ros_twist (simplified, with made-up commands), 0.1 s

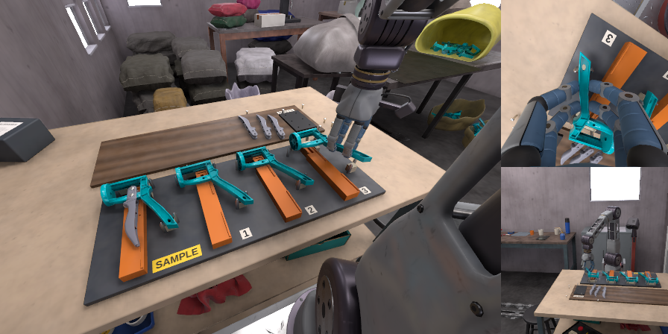R 608 -190 68, 1 -1 -100, -47 88 -2, 9, tips 18 -13 146, 18 12 146, -18 13 146, -18 -12 146. Base. Head -22 42. Camera 327 159 359, 69 -27 -68, -37 -93 0

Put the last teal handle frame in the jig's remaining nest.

twist: {linear: {x: 0.013, y: 0.006, z: -0.044}, angular: {x: 0.00, y: 0.00, z: 0.00}}
gripper: {position: 0.000}
thumb: {thumb_x: 0.000, thumb_y: 0.000, thumb_z: 0.000}
index: {index_x: 0.000, index_y: 0.000, index_z: 0.000}
middle: {middle_x: 0.000, middle_y: 0.000, middle_z: 0.000}
ring: {ring_x: 0.000, ring_y: 0.000, ring_z: 0.000}
cmd_vel: {linear: {x: 0.000, y: 0.000}, angular: {z: 0.00}}
head: {pan: 0.00, tilt: 0.00}
